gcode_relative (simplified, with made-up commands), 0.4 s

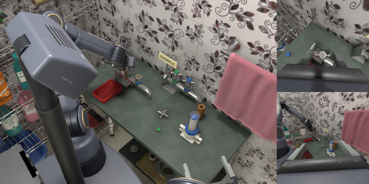R 310 -209 294, 45 89 -7, 89 -44 6, 110. L 473 440 135, 48 38 -79, 62 -79 0, 64. Base. Camera -113 -440 1123, 39 53 -75, 80 -60 0

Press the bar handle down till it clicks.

T2 G91 G1 X-0.5 Y0.0 Z10.4
